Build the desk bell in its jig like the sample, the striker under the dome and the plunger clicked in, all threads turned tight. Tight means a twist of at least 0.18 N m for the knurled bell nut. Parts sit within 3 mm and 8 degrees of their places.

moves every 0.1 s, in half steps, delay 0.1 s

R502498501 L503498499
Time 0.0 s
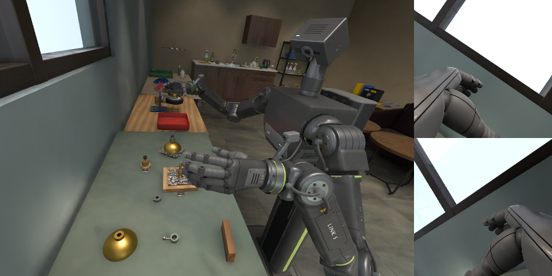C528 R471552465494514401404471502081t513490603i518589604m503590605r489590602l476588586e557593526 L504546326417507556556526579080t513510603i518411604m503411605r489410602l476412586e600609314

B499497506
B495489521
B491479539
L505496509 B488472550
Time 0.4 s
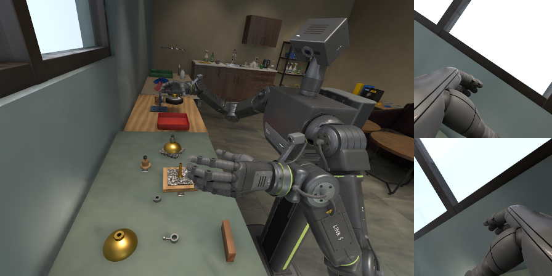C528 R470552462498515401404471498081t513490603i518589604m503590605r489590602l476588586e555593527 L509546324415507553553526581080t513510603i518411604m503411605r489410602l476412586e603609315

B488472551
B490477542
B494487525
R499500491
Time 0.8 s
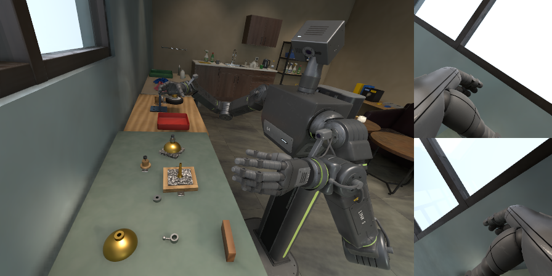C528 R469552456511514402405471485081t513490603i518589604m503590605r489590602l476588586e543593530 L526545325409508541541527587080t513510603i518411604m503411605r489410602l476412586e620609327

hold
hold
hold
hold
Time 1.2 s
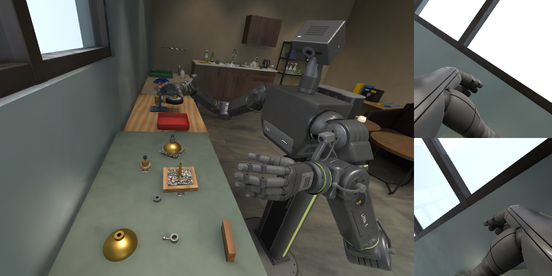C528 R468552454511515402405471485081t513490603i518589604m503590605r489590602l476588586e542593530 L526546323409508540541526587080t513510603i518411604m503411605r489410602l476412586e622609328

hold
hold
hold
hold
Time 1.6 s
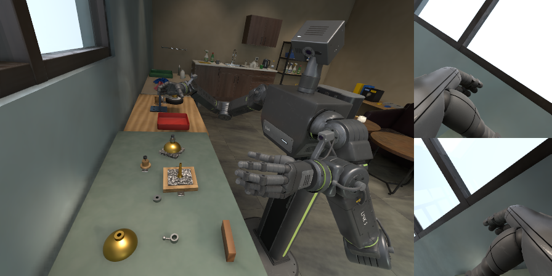C528 R468552455511514402405471485081t513490603i518589604m503590605r489590602l476588586e542593530 L526546324409508540541526587080t513510603i518411604m503411605r489410602l476412586e622609328

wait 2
Lm500501500
Li498500500m500516499r500509501l500502501
Li497500500m500537488r500536496l502520506
Li496500500m501547468r502554473l505545497
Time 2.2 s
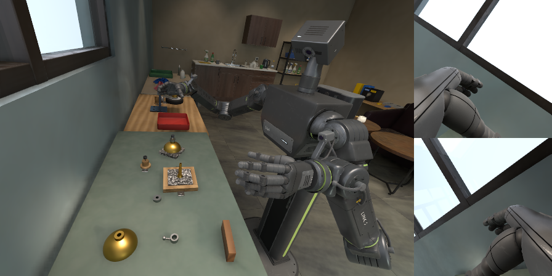C528 R468552455511514402405471485081t513490603i518589604m503590605r489590602l476588586e542593530 L526546324409508540541526587080t513510603i517411604m503414605r489412602l476413586e622609328

Li497500500m502536463r502545457l506552473
Lm502517472r502521461l504534460
Li499500500m501504488
Lm500501494l500500487
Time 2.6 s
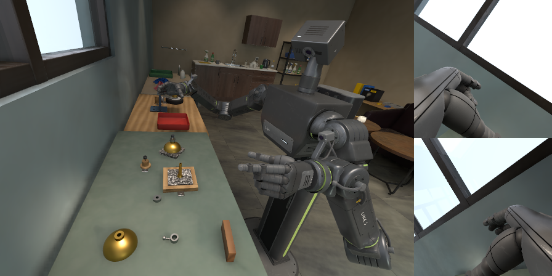C528 R468552455511514402405471485081t513490603i518589604m503590605r489590602l476588586e542593530 L526546324409508540541526587061t513510603i513411604m505463569r491467564l482468565e622609328

Lm500500496r500500496l500499495
L495514502499500493500t500494501i500506501
L484538507496500483500t500489501i500511501
L471566512492500471500t500488501i500511501
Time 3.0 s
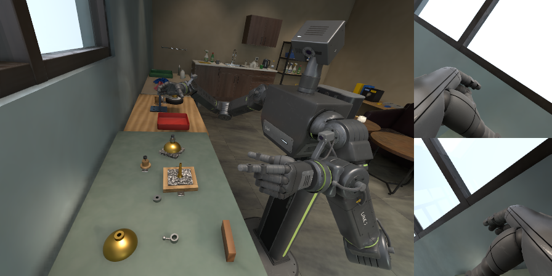C528 R468552455511514402405471485081t513490603i518589604m503590605r489590602l476588586e542593530 L526546324409508540541526587059t513509604i513413604m505463563r491467556l482467550e622609328

L462588515489500463500t500487500i500512500
L456600517488500456500t500488500i500512500
L454606518489500454500
L453608520487500452500t502471495i502529495m500500498r500500498l501500499
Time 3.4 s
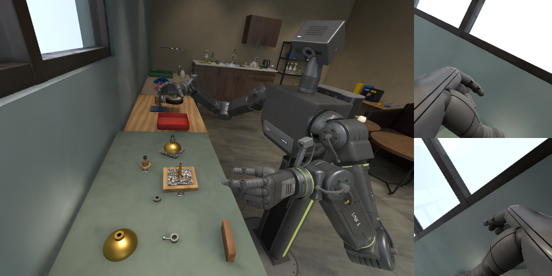C528 R468552455511514402405471485081t513490603i518589604m503590605r489590602l476588586e542593530 L520559326412526539545523586035t513494605i513428605m505463562r491467556l482467550e622607327

L453608520487500452500t500497500i500502500m500501500r500499500l501500500
L451608519487500452500t501481496i502517496m500500499r500499499l500500499
L452608517487500453500t499511502i499487502m500500501r500500501l500500501
L452608517487500453500t499509501
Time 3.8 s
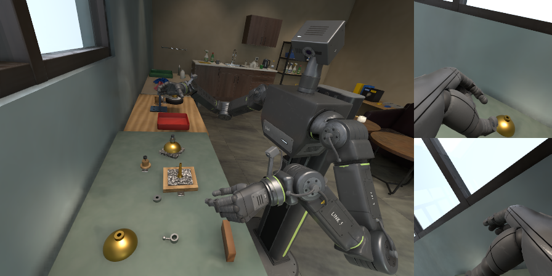C528 R468552455511514402405471485081t513490603i518589604m503590605r489590602l476588586e542593530 L512578329422551537550516585013t513479604i514443604m505464562r492466555l482467549e618605324

L451608519487498453500e438494494
L450608521489498454500e431494495
L450608521489500454500e430480486
L454600518490500457500e431468478
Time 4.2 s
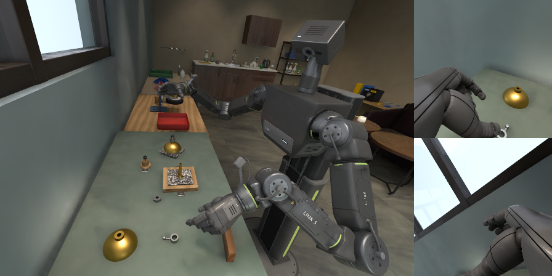C528 R468552455511514402405471485081t513490603i518589604m503590605r489590602l476588586e542593530 L504597332438572532553508584026t512487605i513434606m505464562r492467556l482467550e609604323

L460588514490500461500e437458474
L473564508492500471500e452466480
Le470478488
L497514501
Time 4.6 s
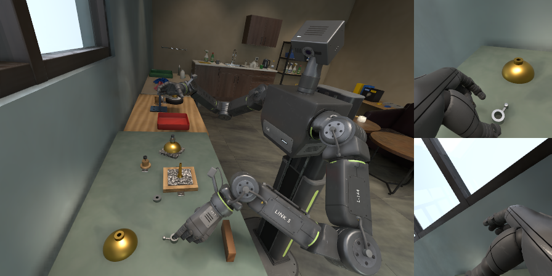C528 R468552455511514402405471485081t513490603i518589604m503590605r489590602l476588586e542593530 L497612334456586527554501584027t512488605i513433606m505464562r492467556l482467550e598599320

hold
hold
L502498501
hold
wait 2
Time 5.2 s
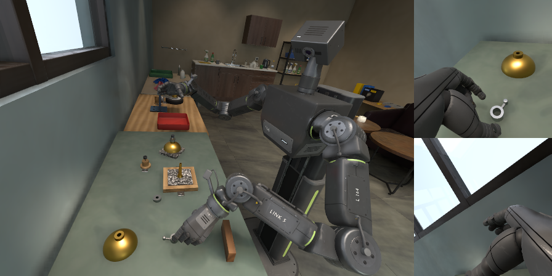C528 R468552455511514402405471485081t513490603i518589604m503590605r489590602l476588586e542593530 L496614334459587527554500584027t512488605i513433606m505464562r492467556l482467550e597598319

L504496500
hold
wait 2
L500502500t500499500i499501500
L487516501t501497500i500502500
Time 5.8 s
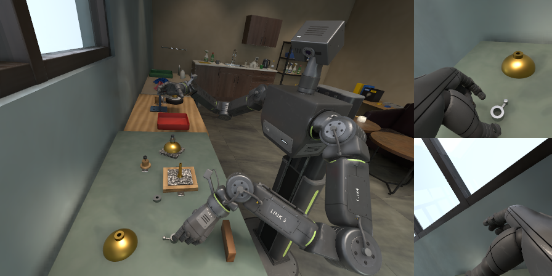C528 R468552455511514402405471485081t513490603i518589604m503590605r489590602l476588586e542593530 L497614334459587527554500584027t512488605i513433606m505464562r492467556l482467550e597598319

L472534504t501492499i501507499m500500499r500500498l500500499
L472544504t500495500i500505500m500500501r500499500l501500500
L481546503t500496500i500505500m500500501l501500500
L493534501t499497500i499504500m500500501r500500501l500500501
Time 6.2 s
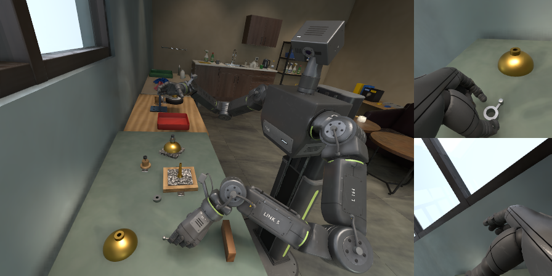C528 R468552455511514402405471485081t513490603i518589604m503590605r489590602l476588586e542593530 L493619335459587527554500584018t513482604i513439605m505464562r492466555l482467550e595600321

L500520500t500497500i500505500
Lt500496500i500505500
Lt500496500i500505500
Lt500496500i500505500
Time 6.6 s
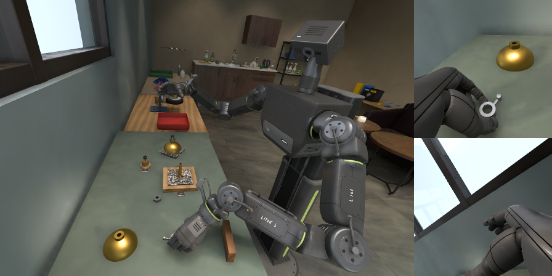C528 R468552455511514402405471485081t513490603i518589604m503590605r489590602l476588586e542593530 L492623335459587527554500584012t513479604i513444606m505464563r492466556l482467550e595601322

Lt500501500i500502500
Lt500496499i501505498m500500499r500500499l500500499
Lt501491498i502510497m500500497r500500497l500500498
L501486503t501487496i502511496l501500498
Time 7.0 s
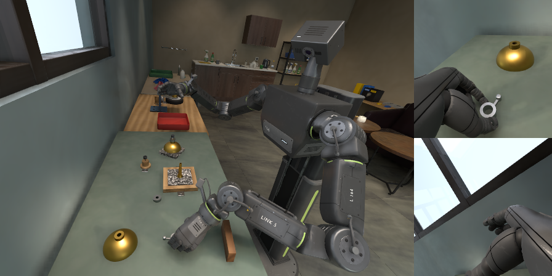C528 R468552455511514402405471485081t513490603i518589604m503590605r489590602l476588586e542593530 L492623335459587527554500584011t513478604i513446605m505464562r492466555l482467550e595601322

L501462509500502500500t501489498i501508498m500500497l501500498
L499436528500510500500t500493499i500505499m500500497r500500498l501499498e479478489
L499420556500520500500t500495499i500504499r500500498l500500498e469458476
L497414581500530500500t500496499m500500497r500500498l500500498e461438464
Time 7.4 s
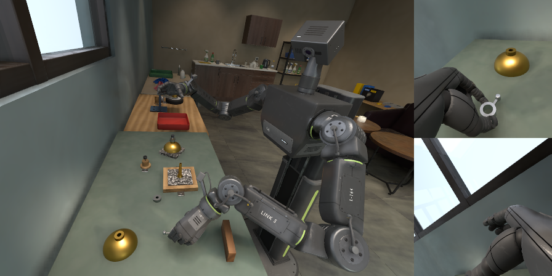C528 R468552455511514402405471485081t513490603i518589604m503590605r489590602l476588586e542593530 L492617337460587528556500583010t513477604i513446605m505463558r492466552l482467547e594600322

L498414594500534500500t500495499i501506499r500499498l500500498e453424461
L497420602500536500500t500493498i501507498e449420466
L498432610500538500500t500492498i501508498m500499498r500499498e445420475
L497452618500540500500t501491497i501509497l500499498e441428486
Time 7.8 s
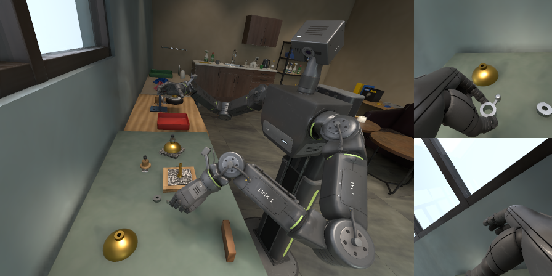C528 R468552455511514402405471485081t513490603i518589604m503590605r489590602l476588586e542593530 L491603353465587534570501571010t513477604i513446605m506463556r492466550l482466545e587590316

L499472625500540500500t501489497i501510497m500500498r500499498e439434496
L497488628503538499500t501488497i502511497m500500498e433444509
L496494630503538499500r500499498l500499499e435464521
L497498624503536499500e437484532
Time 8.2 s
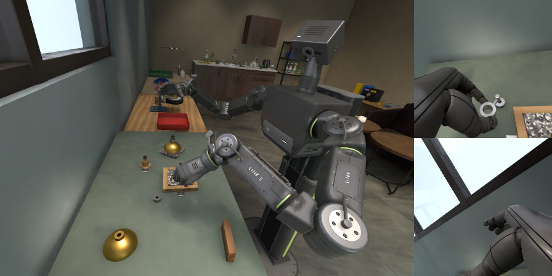C528 R468552455511514402405471485081t513490603i518589604m503590605r489590602l476588586e542593530 L491599373473587541584500554009t513477604i513446605m506463554r492465548l482465544e577579315

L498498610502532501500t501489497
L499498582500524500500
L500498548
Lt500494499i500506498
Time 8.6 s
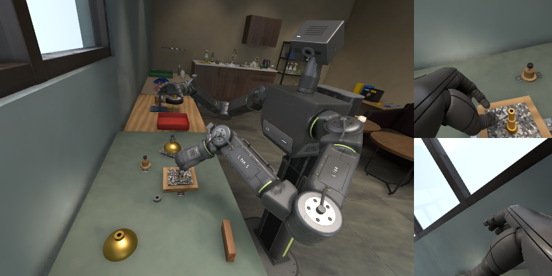C528 R468552455511514402405471485081t513490603i518589604m503590605r489590602l476588586e542593530 L490599390481587545592500540000t514469602i515455603m506463553r492464547l482465543e567577321

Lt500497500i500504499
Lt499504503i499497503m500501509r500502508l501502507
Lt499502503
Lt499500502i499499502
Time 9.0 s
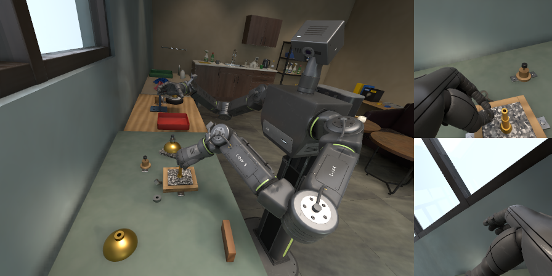C528 R468552455511514402405471485081t513490603i518589604m503590605r489590602l476588586e542593530 L490599392481587545592500538000t513468603i514455604m506464557r492466551l482466546e566577322

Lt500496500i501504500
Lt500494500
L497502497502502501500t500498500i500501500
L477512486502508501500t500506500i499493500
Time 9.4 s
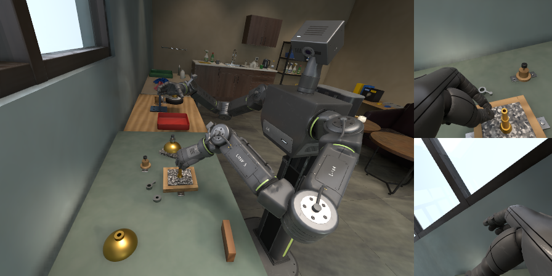C528 R468552455511514402405471485081t513490603i518589604m503590605r489590602l476588586e542593530 L490599392481587545592500538000t513466605i514456606m506464562r492466555l482467550e566577322

L454524475502516501500t500516500i498483500
L432536461500522500500t500521500i499479500
L418542453502526501500
L409546448501528503500t500509499
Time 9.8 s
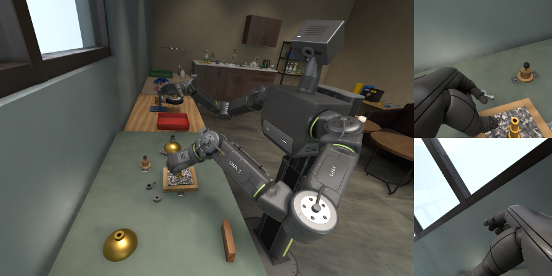C528 R468552455511514402405471485081t513490603i518589604m503590605r489590602l476588586e542593530 L482603388486587547595499530018t513482605i513439606m506464562r492466555l482467550e566578322

L411546448501528503500
L419540454501524503500
L437530463501520503500e467492528
L460518477
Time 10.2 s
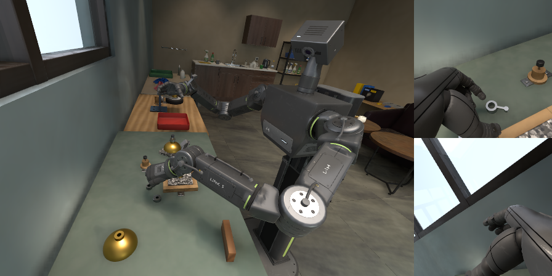C528 R468552455511514402405471485081t513490603i518589604m503590605r489590602l476588586e542593530 L468610380494586550599499515026t513487604i513434606m506464562r492466555l482467550e562578325

hold
hold
hold
hold
L496512509t500498500i500502499
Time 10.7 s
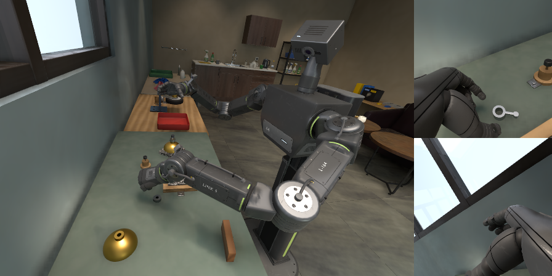C528 R468552455511514402405471485081t513490603i518589604m503590605r489590602l476588586e542593530 L465612378495586550599500511026t513488604i513434606m506464562r492466555l482467550e559577328

L488526519t500496500i500505499
L485540526t501492500i501509499m500500499r500500499l500500499
L484544528t500496500i500503500m500500501r500500501l500501500
L490542520t500496500i500503500
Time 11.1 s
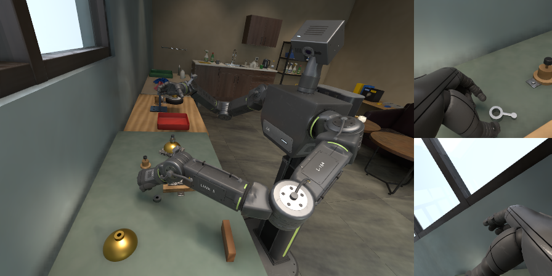C528 R468552455511514402405471485081t513490603i518589604m503590605r489590602l476588586e542593530 L463616381495586550599500511020t513484604i513439605m506464562r492466555l482467550e558578330

L494534510t499497500i499503500r500500501l500500501
L498524504t500497500
L502514501t500496500i500504500
L503506499t500496500i500504500
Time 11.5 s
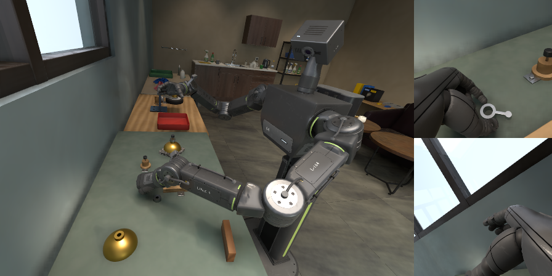C528 R468552455511514402405471485081t513490603i518589604m503590605r489590602l476588586e542593530 L461621383495586550599500511014t513480604i513442605m506464563r492466556l482467550e556581334

Lt500496500
Lt499500500i500499500
Lt500496499i501504499m500500499r500500499l500500499
Lt500491498i501509498m500500497r500500497l500500498
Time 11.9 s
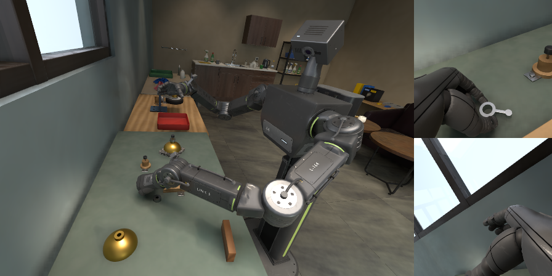C528 R468552455511514402405471485081t513490603i518589604m503590605r489590602l476588586e542593530 L461623383494586550599500511011t513477605i513444605m506464563r492466556l482467550e556581334

Lt501489497i502512497
Lm500500497l501500498
Lt501488497i502511497m500500497r500500498l501500498
Lr500500498
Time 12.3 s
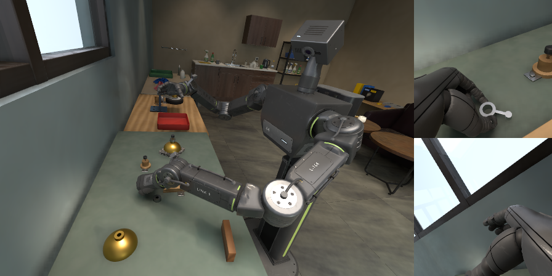C528 R468552455511514402405471485081t513490603i518589604m503590605r489590602l476588586e542593530 L461623383495586550599500511009t513476604i513446605m506464560r492466553l482467548e556581334

L505498498m500500497r500500498l500500498
Lr500500498l500500498
hold
Lm500500498r500500498l500500498
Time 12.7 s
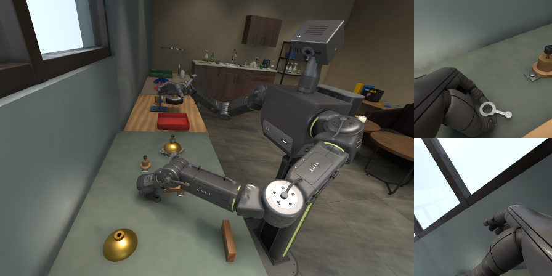C528 R468552455511514402405471485081t513490603i518589604m503590605r489590602l476588586e542593530 L461623383494586550599500511009t513476604i514446605m506463556r492466551l482467546e556581334

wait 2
Rm500499500 Lm500499498r499499499l500499499
Ri498500500m500487500r500493501l500499501
Ri497500500m500460488r500468497l501483506
Ri496500500m501453471r501447475l505456499
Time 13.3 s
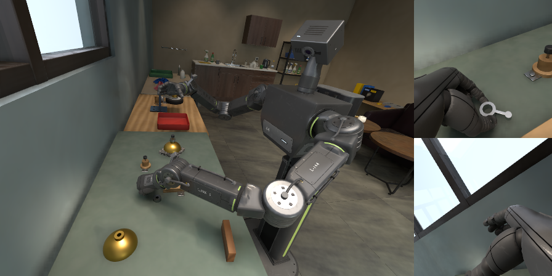C528 R468552455511514402405471485081t513490603i517589604m503582605r489586603l476587586e542593530 L461623383494586550599500511009t513476604i514446605m506463553r491466548l482466544e557581334

Ri497500500m502464460r502454458l506447476 Lt502489497r500499499l500499499
Rm502484468r502476461l504464460
Ri499500500r501495478
Rr500500491l500500484
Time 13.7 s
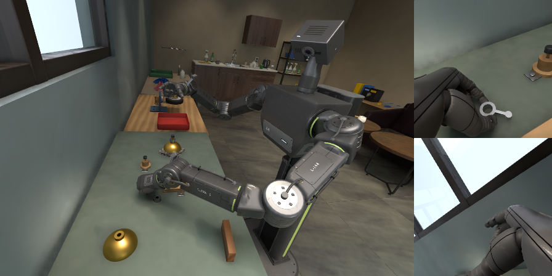C528 R468552455511514402405471485061t513490603i513589604m505537565r491534562l482532560e542593530 L461623383494586550599500511009t513476604i514446605m506462553r491465547l482465543e557581334

Rr500500495l501500496
Rr500500498l501500498 L503486499495502502500
Rr500500498 L504466500490506504500
Rr500500499 L505448498481512509500
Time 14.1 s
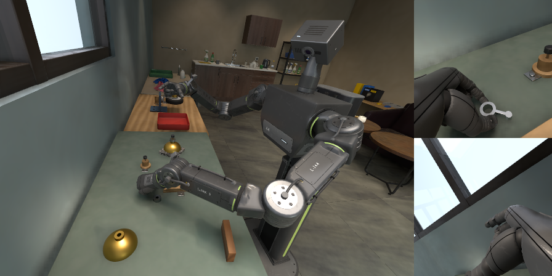C528 R468552455511514402405471485061t513489603i513589604m505537562r492534556l482532551e542593530 L461622383494587549599500511009t513476604i514446605m506462553r491465547l482465543e556581334

L509442499472518515500
L512444498465522516500
L513452499462522519500
L514460497460524518500e498464484
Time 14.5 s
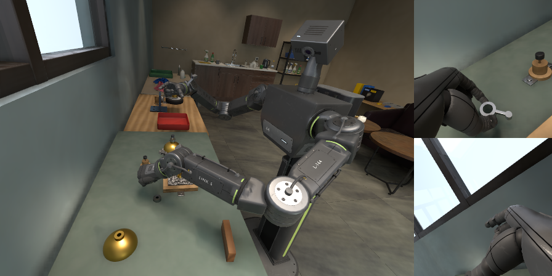C528 R468552455511514402405471485061t513489603i513589604m505537562r492534556l483533550e542593530 L462613383492593536600509500009t513476604i514446605m506462553r491465547l482465543e556577331

L514466497460524518500
L514470497460524518500
L514474497460524518500
L515476495460524518500
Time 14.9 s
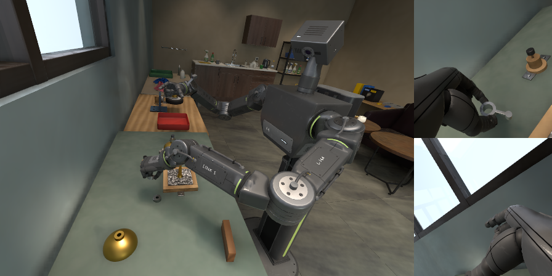C528 R468552455511514402405471485061t513489603i513589604m505537562r492534556l483533550e542593530 L464608382485598515597518484009t513476604i514446605m506462553r491465547l482465543e556572329

L517480496460524518500
L517482496462524519500
L517484496462524519500
L518484494460524518500
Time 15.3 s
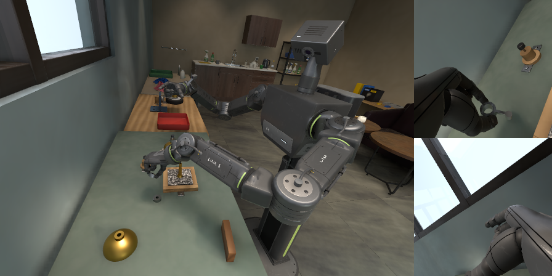C528 R468552455511514402405471485061t513489603i513589604m505537562r492534556l483533550e542593530 L466605380475597496592522467009t513476604i514446605m506462553r491465547l482465543e557569327

L518486494460524518500
L518486494460524518500
L518488494462524519500
L518490494460524518500
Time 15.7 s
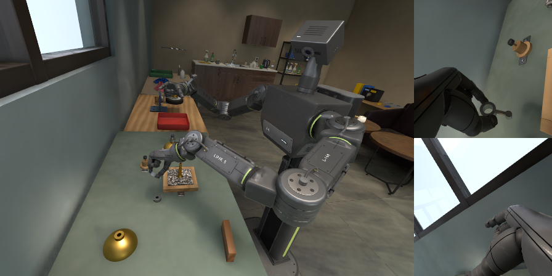C528 R468552455511514402405471485061t513489603i513589604m505537562r492534556l483533550e542593530 L468603379463591479583522450009t513476604i514446605m506462553r491465547l482465543e558566325

L519492495460524518500
L518492494460524518500
L518492492460524518500
L518492492460524518500e509486489
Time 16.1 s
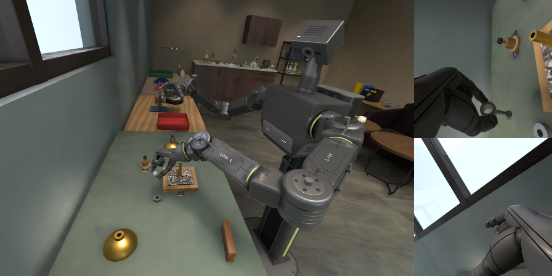C528 R468552455511514402405471485061t513489603i513589604m505537562r492534556l483533550e542593530 L470601378450580466573517434009t514476604i514446605m506462553r491465547l482465543e560565323

L518494492462524519500e512486486
R501504483504498495500t500505501i500495501 L518494492462524519500
R498516458510492487500t500511501i500489501 L518494492460524518500
R493528428516486476500t500512501i500489501 L518494492460524518500
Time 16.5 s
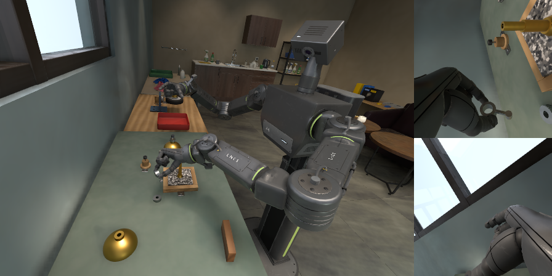C528 R468553454512515402405473484057t513492604i513586605m505537562r492534556l483533550e542593530 L472600376437565457562509422009t514476604i514446605m506462553r491465547l482465543e562563321

R489540405522482468500t500513500i500488500 L517496490460524518500
R488544393526482463500t500512500i500488500 L517496490460524518500
R487546389527480461500t500503500i500496500 L517496490460524518500
R488548387527480461500t500508500i500491500m500500498r500500498l500500498 L518496488459524520500
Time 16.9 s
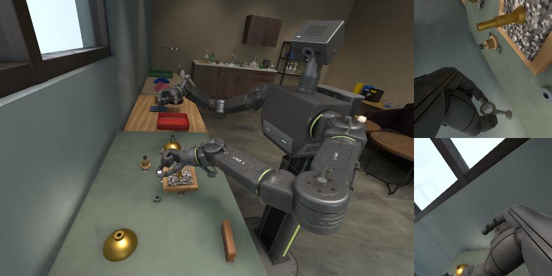C528 R466560439525523406404492472033t513508604i513570605m505537562r492534556l483533550e533589526 L474599375425547454551496414009t514476604i514446605m506462553r491465547l482465543e564562318

R486548386527480461500t500504500i500497500m499500500r500501500l500500499 L519494491461526521500
R487548384529480462500t500503500i500496500m499500500 L517494490462524519500
R487548384529480462500i500501500m500500501r500500501l500500501 L517494490462524519500
R488548383529480462500t500501500 L517496490460524518500
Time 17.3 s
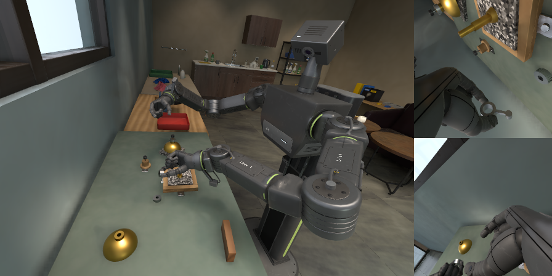C528 R464568421542528414409517462027t513511605i513566605m505537562r492534555l482533549e521586513 L476597373414528457539481410009t514476604i514446605m506462553r491465547l482465543e567561316

R488548383527480461500t500501500 L518496488460524518500
R491550384527480461500 L517496490460524518500
R498550384527478461500e454446375 L516494487460524518500
R510552387529478462500e461434380 L515494489459524520500
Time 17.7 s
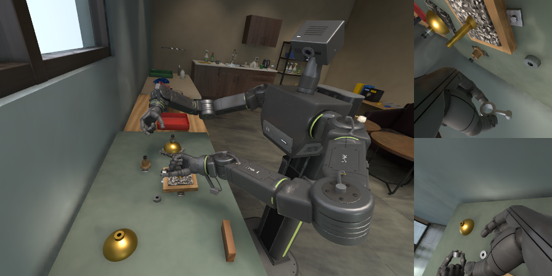C528 R462576403558529424421543456027t513512605i513567605m505537562r492534556l482533550e511581494 L478596372407510464530465411009t514476604i514446605m506462553r491465547l482465543e571560313

R522552388528480464500e471430382 L516494487459524520500
R535550398527482466500e484438387 L515494489462524519500
R545546411523484470500e492448397 L515494489463522517500
R540534434518488477500e500460420 L512496492471518514500
